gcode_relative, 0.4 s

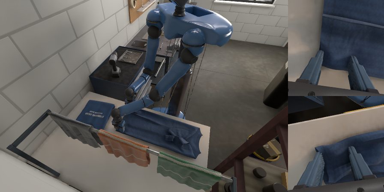R 450 8 838, 0 0 -100, -64 76 0, 49. L 624 154 837, 1 0 -100, -64 76 0, 49. Base. Camera 720 790 1902, -31 -60 -74, -88 48 -2

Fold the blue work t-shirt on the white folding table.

T1 G91 G1 X-2.5 Y3.9 Z0.2 A-0.1 B-0.1 C0.0 S39.1
T2 G91 G1 X-2.8 Y2.8 Z-0.1 A0.0 B-0.1 C0.0 S33.2
